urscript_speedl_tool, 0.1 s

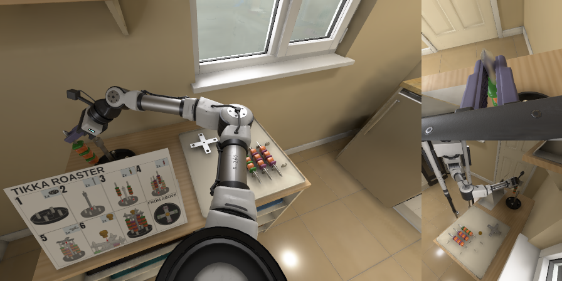R -466 390 378, -83 47 -29, -33 0 94, 11. Base. Head 8 47. Camera 656, 0 73 68, 100 0 0

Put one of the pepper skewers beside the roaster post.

speedl(in_tool([-0.007, 0.121, 0.057, -0.02, 0.13, 0.06]), a=5)
rq_move(254)
set_base([0.000, 0.000, 0.00])
set_head([0.00, 0.00])
